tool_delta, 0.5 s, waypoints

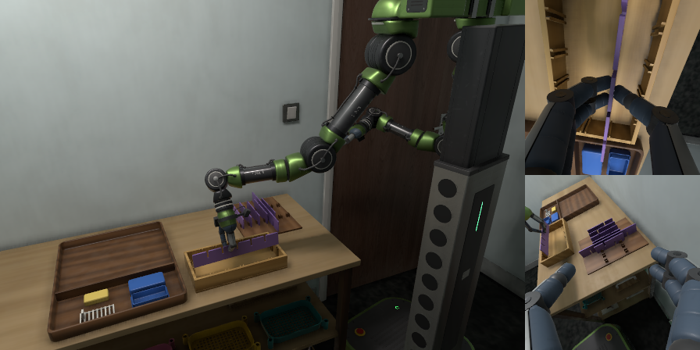R 304 511 1547, -87 48 -13, -4 19 98, 90, tips 0 -54 145, 12 53 147, -12 53 147. L -128 706 1062, 2 99 12, 41 10 -91, 0, tips 0 8 145, 12 -8 146, -12 -9 146. Base. Camera 1592, -1 39 92, 100 2 0

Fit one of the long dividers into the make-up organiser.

R500500500500500500501t500500500i500500500m500500500 L497501513500499500500t500484492i500516492m500515493 B500500500
